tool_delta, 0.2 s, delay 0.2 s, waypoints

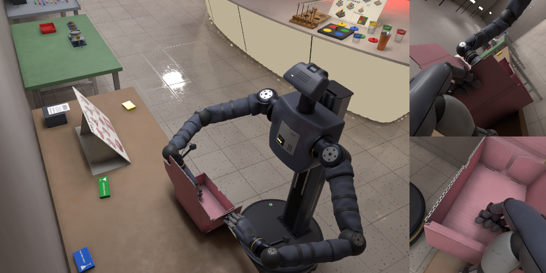R -17 1220 1082, 19 96 21, 55 8 -83, 72, tips 15 4 125, 21 90 126, 4 90 125, -12 91 122, -28 92 108. L 154 1145 822, -36 75 55, 41 66 -63, 70, tips 15 -4 125, 21 -89 126, 4 -89 125, -13 -90 122, -27 -92 108. Base. Camera 2045, 2 64 77, 100 -3 0

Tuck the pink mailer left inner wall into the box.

R499500507502501500501t499500499i500500500m500500500r496505500l500500500 L499473515511500500501t500500500i500501500m500499500r500500500l500500500 B500500500
